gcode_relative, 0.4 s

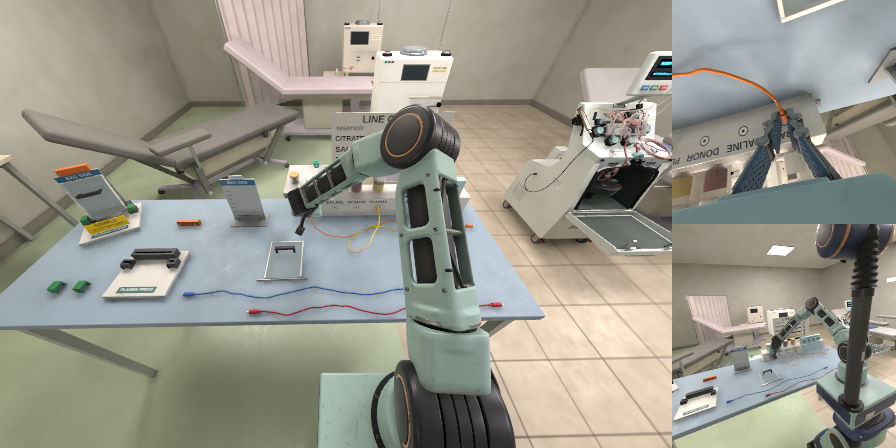R 661 232 74, 67 1 -74, -1 100 1, 11. Base. Camera 1 135 675, 70 0 -71, 0 -100 0

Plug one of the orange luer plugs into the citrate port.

G91 G1 X9.7 Y-2.6 Z-4.4 A0.0 B0.0 C-0.3 S0.1
